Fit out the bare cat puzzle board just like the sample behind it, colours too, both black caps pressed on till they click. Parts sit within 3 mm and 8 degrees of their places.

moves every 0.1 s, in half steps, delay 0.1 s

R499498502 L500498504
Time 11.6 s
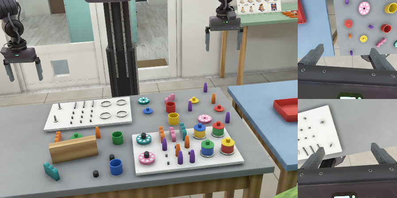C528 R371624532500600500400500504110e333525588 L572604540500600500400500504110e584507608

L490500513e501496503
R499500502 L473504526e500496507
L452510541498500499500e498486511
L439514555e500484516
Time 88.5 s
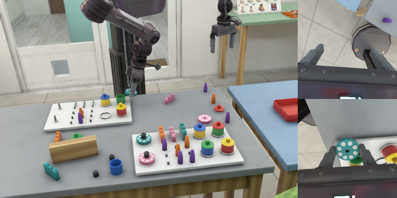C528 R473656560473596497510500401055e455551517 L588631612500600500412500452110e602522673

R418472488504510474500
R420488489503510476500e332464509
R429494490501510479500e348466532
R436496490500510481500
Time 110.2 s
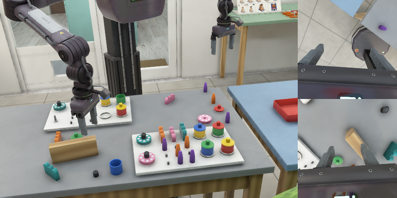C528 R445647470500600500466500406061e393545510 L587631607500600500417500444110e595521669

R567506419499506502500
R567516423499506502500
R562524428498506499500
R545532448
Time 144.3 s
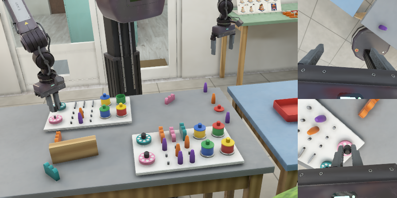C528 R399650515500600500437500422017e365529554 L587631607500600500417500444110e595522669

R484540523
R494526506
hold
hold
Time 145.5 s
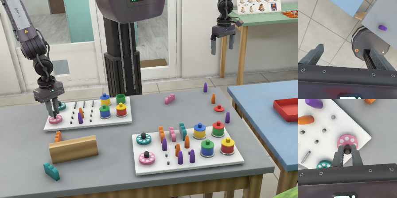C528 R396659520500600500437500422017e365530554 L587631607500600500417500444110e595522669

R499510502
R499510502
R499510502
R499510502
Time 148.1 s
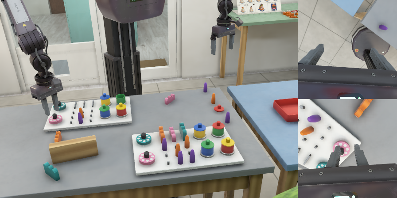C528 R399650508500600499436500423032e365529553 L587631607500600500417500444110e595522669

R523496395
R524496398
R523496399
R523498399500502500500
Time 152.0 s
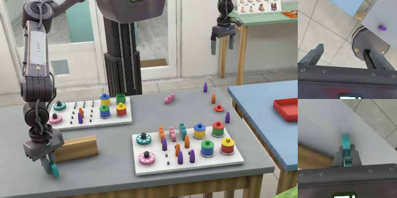C528 R414663440500600500435500424014e406553504 L587631606500600500417500444110e595521669

R501418503
R501440503
R501468503
R501488503
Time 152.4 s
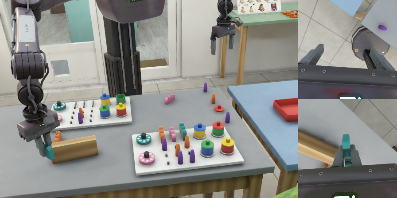C528 R414646440500600500435500424014e399546506 L587631607500600500417500444110e595521669

hold
hold
B500501500
B496508500
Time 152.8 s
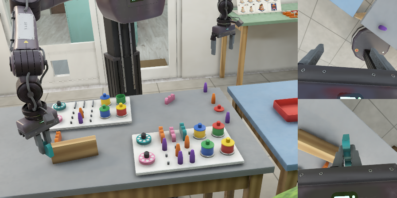C528 R414645440500600500435500424014e399545506 L587631607500600500417500444110e595521669

B489520501
B483534501
B478543501
B476548502
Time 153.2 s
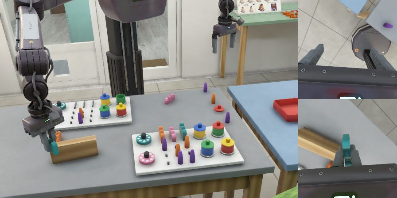C528 R418646447500600501435501424014e402545514 L590631613500600500417501444110e599520677

B476546502
B480540501
B486529501
B493515501
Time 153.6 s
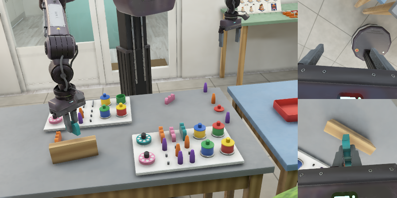C528 R431644469500600500435499424014e414545533 L603631636500600499418499443110e610521697

hold
hold
hold
hold
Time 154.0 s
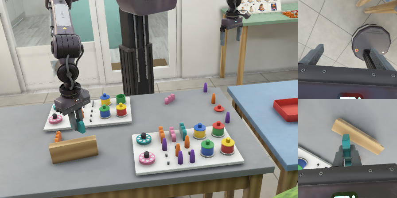C528 R433645471500600500435500424014e417545536 L604631638500600500418500443110e612522701

hold
hold
hold
hold
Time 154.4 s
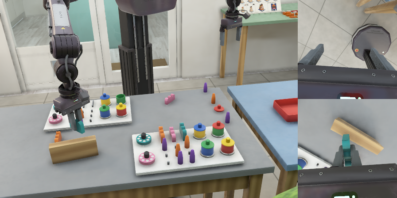C528 R433645471500600500435500424014e416545537 L604631639500600500418500443110e612521701

hold
R498496503
R499476513500502500500
R501460526500506500500
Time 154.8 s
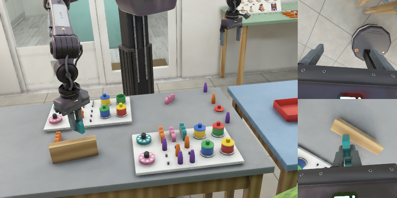C528 R433645471500600500435500424014e416545537 L604631638500600500418500443110e612521701

R500464558500512500500
R498476590500520500500
R496486605500524500500
R495492606501526498500
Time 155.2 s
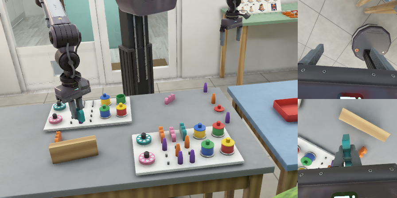C528 R432638482500600500428499430014e405541545 L604631639500600500418500443110e612521701

R497496606501526498500
R497498606501528498500
R496500607500530500500
R496500607500530500500e464488564
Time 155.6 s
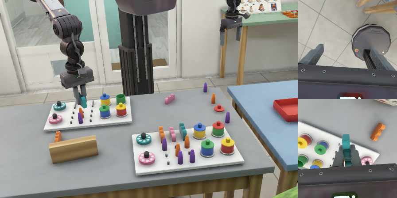C528 R431637505500600500416500446014e392537560 L604631639500600500418500443110e612521701

R496500607503528499500e468492565
R497502606501528498500
R496508605500528500500
R496514605500526500500
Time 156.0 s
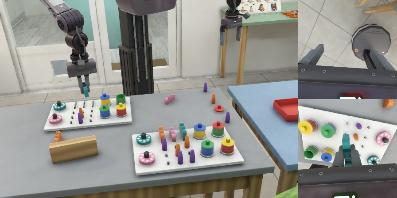C528 R431638529500600500406500467014e385534576 L604631639500600500418500443110e612522701

R497528598501524498500
R497544587501522498500
R497568556500516500500e502506489
R498584527500510500500e510520452
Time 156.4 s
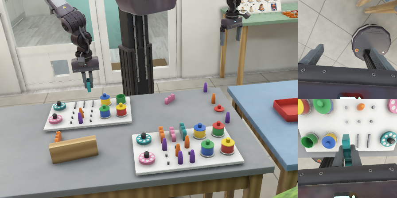C528 R430644550500600500401500485014e382530586 L604631639500600500418500443110e612522701

R499576506e515518439
R496556502e517512445
R498528503
hold
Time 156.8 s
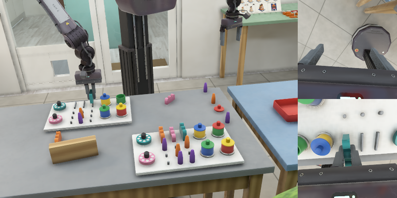C528 R430660553500600500401500490014e385534575 L604631638500600500418500443110e612522701

hold
R499498502
hold
R501502498
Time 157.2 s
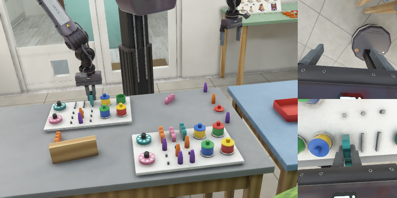C528 R430661553500600500401500490014e386534574 L604631639500600500418500443110e612522701

R501504498
R500506500500502500500
R499508502
R499508502e509500482
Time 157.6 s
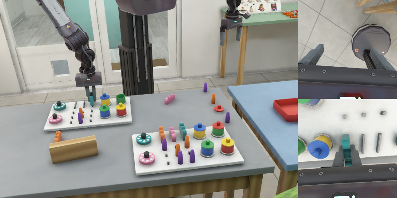C528 R430662553500600500400500490014e386534572 L604631639500600500418500443110e612522701

R499508502e509496482
R501510503
R501508503
R499504502
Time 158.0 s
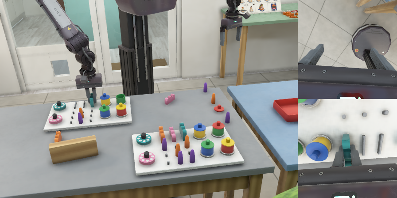C528 R430665553500600500400500490014e388534569 L604631639500600500418500443110e612522701

hold
hold
R499502502500500500515
hold
hold
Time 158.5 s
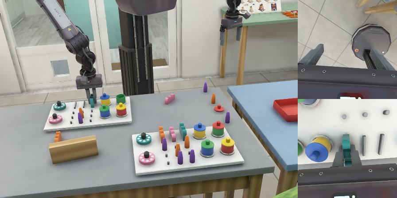C528 R430665553500600500400500490014e388535569 L604631639500600500418500443110e612522701

hold
hold
hold
R499484502
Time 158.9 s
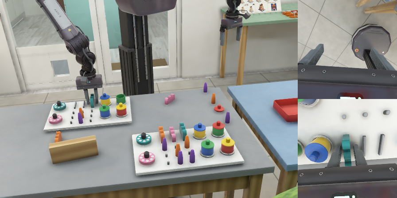C528 R430666553500600500400500490029e388535568 L604631639500600500418500443110e612522701

R499460502
R504438500500498500500
R513422501500496500500
R539428498500490500500
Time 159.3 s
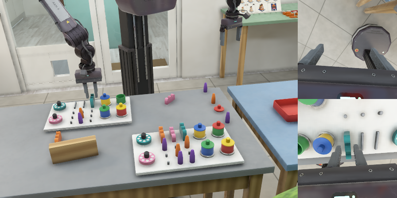C528 R431655553500600500401500489029e385531575 L604631639500600500418500443110e612522701

R572456492500482500500
R597480486500476500500
R604492486502474501500
R603496487502474501503
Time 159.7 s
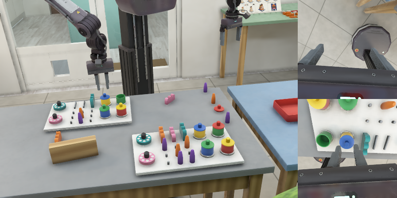C528 R448647551500600500403500475029e387533570 L604631639500600500418500443110e612522701

R600498488500472500500
R599498490498470499504
R602498489498468499500e592532413
R603498487500468500500e599528420
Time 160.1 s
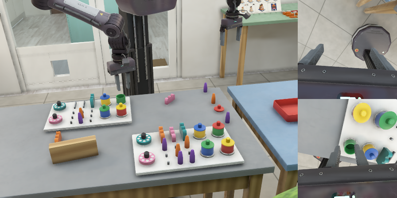C528 R470647548500600500411500455033e401543549 L604631639500600500418500443110e612521701

R602498486500468500500e601524432
R602500489500468500500
R600500488500466500500
R599500490500466500500
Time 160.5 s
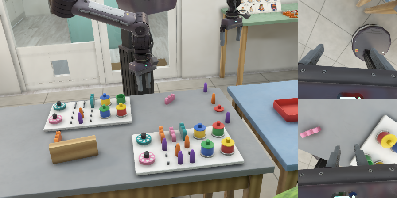C528 R493647544500600500425500434033e424549533 L604631639500600500418500443110e612521701

R600498488500468500500
R600498488500468500500
R602498486499466497500e600500488
R600498488499466497500
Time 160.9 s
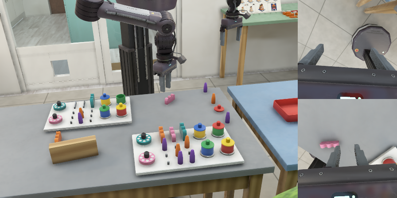C528 R516647542499600500444500417033e446552527 L604631639500600500418500443110e612521701

R599498487500468500500
R599498487500470500500
R600498485498470499500
R602502486499470497500
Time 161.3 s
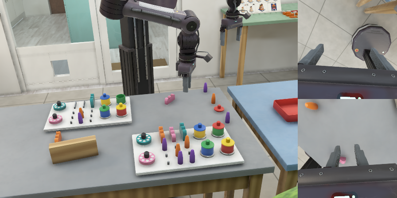C528 R539647538499600500466500406033e468552528 L604631639500600500418500443110e612521701

R599506487501472498500
R596512488498474499500
R593522488498476499500
R573532490498480499500
